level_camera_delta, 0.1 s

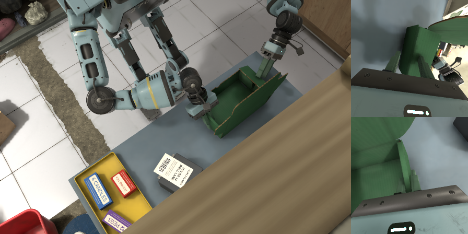R 74 1110 464, 36 81 -46, -79 0 -61, 9. L 274 1063 649, -41 65 -64, -52 -75 -42, 48. Base. Camera 1914, -5 91 41, 100 6 0

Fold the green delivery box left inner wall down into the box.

R501504499498500499491 L479493484508500490499 B500500500
